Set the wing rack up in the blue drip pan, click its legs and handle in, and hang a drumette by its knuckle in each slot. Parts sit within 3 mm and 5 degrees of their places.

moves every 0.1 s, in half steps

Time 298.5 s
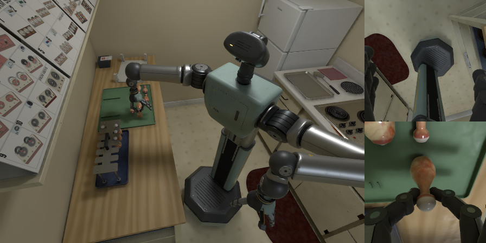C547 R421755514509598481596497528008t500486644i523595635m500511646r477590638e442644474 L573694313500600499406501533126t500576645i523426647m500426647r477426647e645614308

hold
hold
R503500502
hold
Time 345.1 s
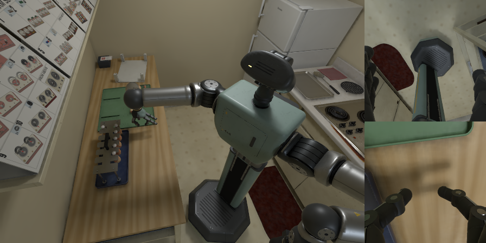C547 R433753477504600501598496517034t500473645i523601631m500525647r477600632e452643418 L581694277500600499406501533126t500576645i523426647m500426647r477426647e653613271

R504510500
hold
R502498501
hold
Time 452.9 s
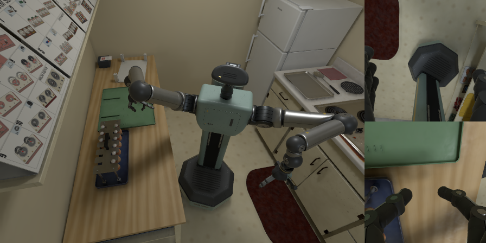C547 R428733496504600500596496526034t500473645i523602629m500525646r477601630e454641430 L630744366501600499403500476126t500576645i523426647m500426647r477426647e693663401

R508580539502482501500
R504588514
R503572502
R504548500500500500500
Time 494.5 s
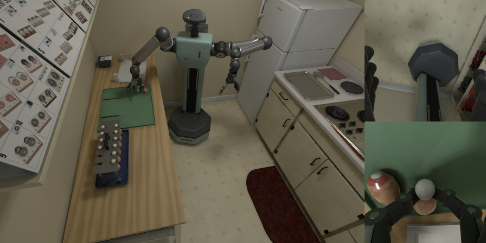C547 R406763589490597522402494481009t500485645i523595635m500512646r477590639e471643588 L602744564501600499406501467126t500576645i523426647m500426647r477426647e662663605

R501468494
R499470502t500503499i500499500m500496498r500500499
R498474511i500499500r500503498e504482514
R496478523497500498500i500498501r500503498e496478519
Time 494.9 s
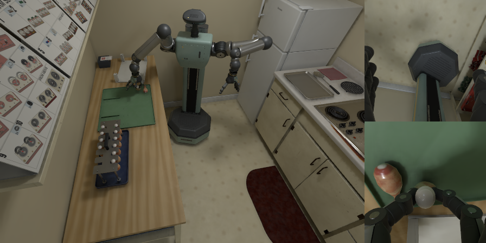C547 R407757589490597522402494481009t500485645i523592637m500512646r477593637e473639591 L602744564501600499406501467126t500576645i523426647m500426647r477426647e662663605

R493482537488500498500m500496499r500499500
R491486543481500496500r500501499
R492490546480500495500
R491494543480500495500r500499500
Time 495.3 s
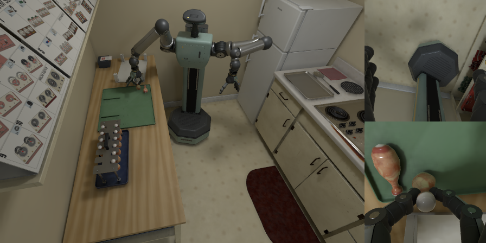C547 R405754598492599509402494481009t500485645i523590638m500512646r477594636e470633597 L602744564501600499406500467126t500576645i523426647m500426647r477426647e662663605

R493498537481500496500
R495500525488500498500
R498500512
hold
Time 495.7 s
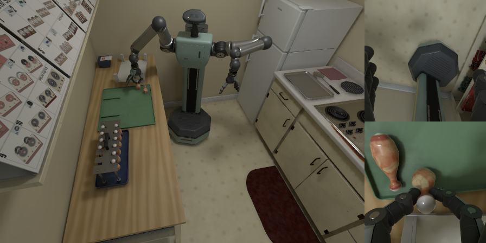C547 R404754602494600501402494482009t500485645i523590638m500512646r477591638e464630600 L602744564501600499406501467126t500576645i523426647m500426647r477426647e662663605

hold
hold
Rt500501499m500498499
Rt500501500m500499500
Rt500499500m500501500
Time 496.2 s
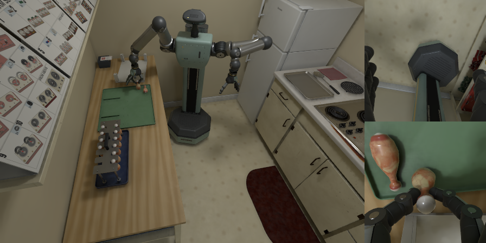C547 R404754602494600502402494482010t500485645i523590638m500513647r477591638e465630600 L602744564501600499406501467126t500576645i523426647m500426647r477426647e662663605

Rt500499500m500501500
Rt500498500m500502500
hold
Rt500495500i500501500m500505500r500501500
Rt500492500i500506496m500509500r500506496
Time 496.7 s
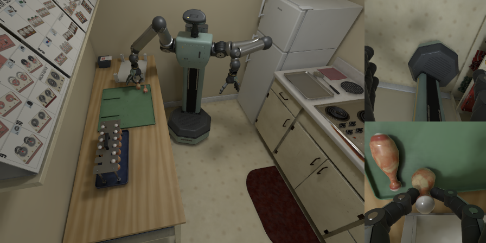C547 R404754602494600502402494482015t500483645i523591638m500515647r477591638e465630600 L602744564501600499406501467126t500576645i523426647m500426647r477426647e662663605

Rt500489500i500509494m500511500r500508494
Rt500487500i500509493m500512500r500508494
Rm500510500r500507495
Ri500504497m500506500
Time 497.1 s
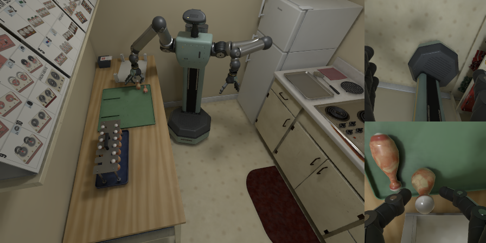C547 R404754602494600502402494482040t500470645i523600631m500528647r477600631e465630600 L602744564501600499406501467126t500576645i523426647m500426647r477426647e662663605

Ri500502498r500502498
hold
Ri500502498
hold
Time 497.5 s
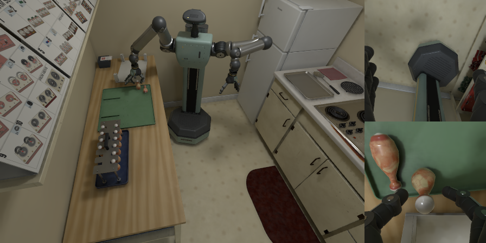C547 R404754602494600502402494482045t500468645i523600631m500531647r477602629e465630600 L602744564501600499406501467126t500576645i523426647m500426647r477426647e662663605

R499500502497508501500
R499498502497520501500e493494508
R500496504498540499500i500503497
R501496503498562499500
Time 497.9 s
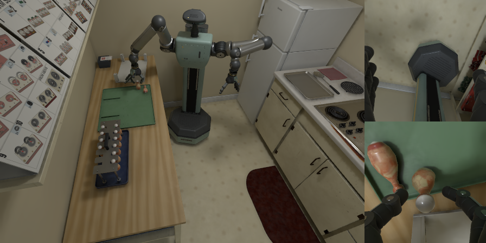C547 R404754603494600501400494504045t500468645i523601631m500531647r477602629e464629602 L602744564501600499406501467126t500576645i523426647m500426647r477426647e662663605

R499494502498580499500e488488516
R499492502498590499500
R498492503496592500500
R500490504496596500500e488484525
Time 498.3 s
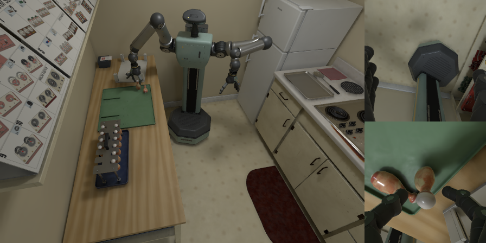C547 R404752603496600501424497565045t500468645i523600631m500531647r477602629e461627605 L602744564501600499406501467126t500576645i523426647m500426647r477426647e662663605

R500488504497594498500e493486521
R498488503498588499500e503498502
R499488502498572499500e506500497
R499492502498550499500e501496503
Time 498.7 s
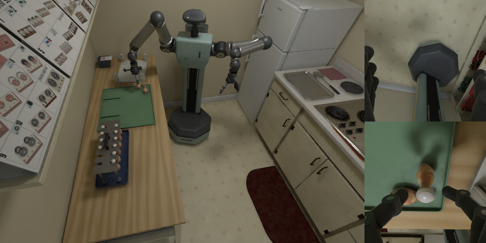C547 R404750603498600500474500597045t500468645i523600631m500531647r477602629e461625608 L602744564501600499406501467126t500576645i523426647m500426647r477426647e662663605

R499496502498528499500e499496506
R499498502500510500500
R501498503500502500500
hold
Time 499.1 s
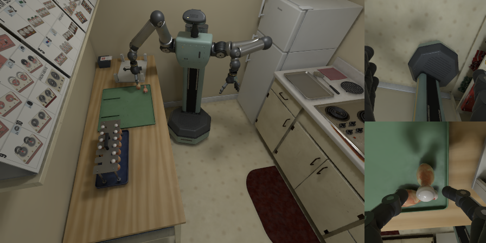C547 R404750603498600499483500598045t500468645i523600631m500531647r477602629e461624609 L602744564501600499406501467126t500576645i523426647m500426647r477426647e662663605

R499500502
R498500503t500503500i500502498m500496500
R497500505t500507500m500493500
R497500505t500510500m500490500
Rt500512500m500489500
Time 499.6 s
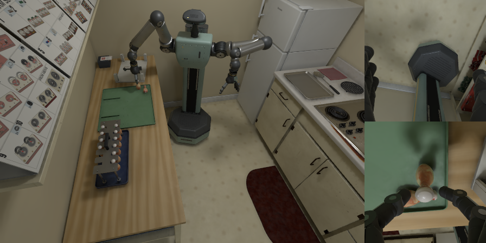C547 R404750603498600499482500598035t500473645i523600632m500525647r477602629e461624609 L602744564501600499406501467126t500576645i523426647m500426647r477426647e662663605

Rt500502500m500496499
Rt500506498i500501499m500491497r500497503
Rt500502500i500503497m500498500r500501500
Rt500500501m500501501
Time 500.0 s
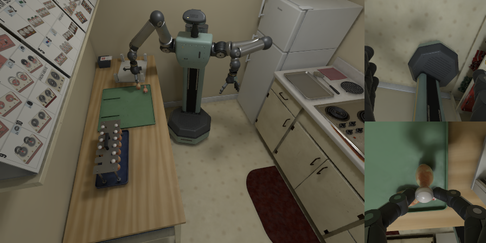C547 R404750603498600499482500598021t500478644i523599632m500517646r477602630e461624609 L602744564501600499406501467126t500576645i523426647m500426647r477426647e662663605

Rt500502499i500503497m500497499r500499500
Rt500506498i500499500m500491497r500496503
Rt500509497i500496503m500487495r500494505
Ri500495504m500489496r500494504
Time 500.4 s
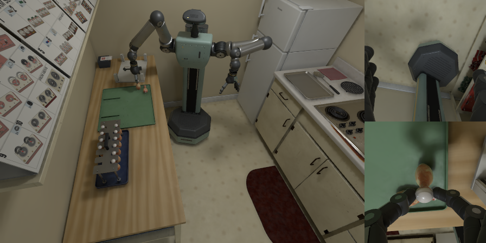C547 R404750603498600499482500598019t500479644i523595636m500516646r477596635e461624609 L602744564501600499406501467126t500576645i523426647m500426647r477426647e662663605

Ri500496503r500495503
Ri500497502r500497502
hold
R499494502r500502499
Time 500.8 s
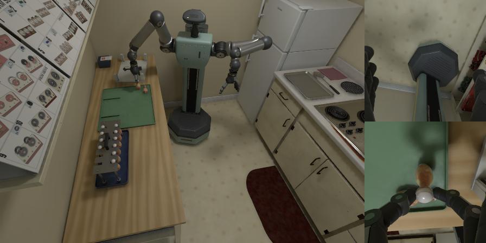C547 R404750603498600499482500598019t500480644i523588641m500516646r477587641e461624609 L602744564501600499406501467126t500576645i523426647m500426647r477426647e662663605

R499484502
R499468502
R499452502e533490507
R499450502e537494500
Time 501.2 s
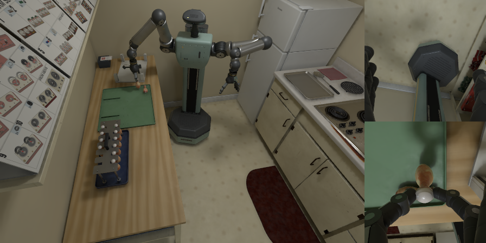C547 R404743603498600499482500598019t500480644i523587642m500516646r477589640e465622611 L602744564501600499406501467126t500576645i523426647m500426647r477426647e662663605

R499462502e526496503
R499478502
hold
hold
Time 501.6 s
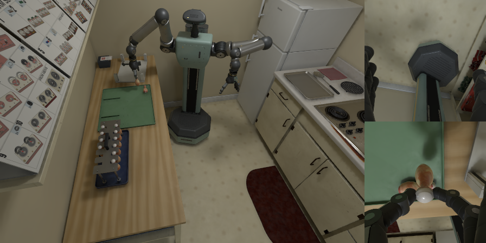C547 R404738603498600499482500598019t500480644i523587642m500516646r477589640e469622611 L602744564501600499406500467126t500576645i523426647m500426647r477426647e662663605

hold
hold
B501500500
B504502500
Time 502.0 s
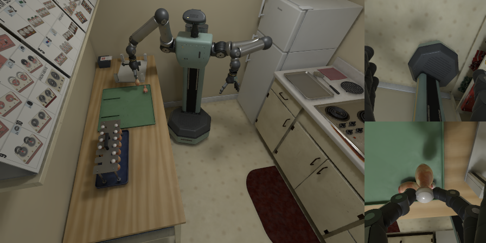C547 R404738603498600499482500598019t500480644i523587642m500516646r477589640e469622611 L602744564501600499406500467126t500576645i523426647m500426647r477426647e662663604

B509504500
B513505500
B518507500
B523509500
